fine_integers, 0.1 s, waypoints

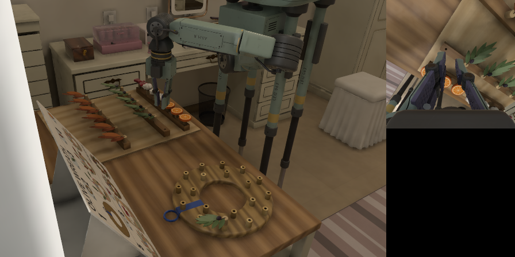R 581 -31 136, 1 1 -100, 39 -92 -1, 17. Base. Camera 1293 723 672, -65 -55 -52, -67 74 5
58143,-3148,13633,-30643,-6283,-139,1686,0,0,0

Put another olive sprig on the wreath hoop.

56132,-7827,12233,-30768,-6169,-25,1686,2,3,-1
